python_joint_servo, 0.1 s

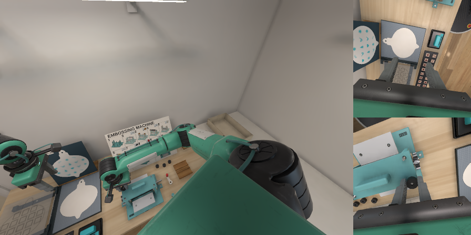R joints 52 22 -82 98 54 -88 100, 487 -26 136, 0 0 -100, 43 90 0, 23. L joints 101 33 -115 96 -82 70 -48, 608 159 333, 0 0 -100, -95 31 0, 59. Torso joints 865. Base. Camera 117 -56 844, 54 -52 -66, -69 -73 0
right.servo_j([0.902, 0.376, -1.435, 1.710, 0.941, -1.532, 1.744])
right.gripper.move(0.023)
left.servo_j([1.771, 0.572, -2.010, 1.682, -1.438, 1.224, -0.832])
left.gripper.move(0.059)
torso.move(0.865)
base.move(0.000, 0.000, 0.000)

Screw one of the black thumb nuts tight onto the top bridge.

right.servo_j([0.835, 0.367, -1.342, 1.709, 0.884, -1.583, 2.190])
right.gripper.move(0.000)
left.servo_j([1.770, 0.570, -2.010, 1.681, -1.438, 1.224, -0.832])
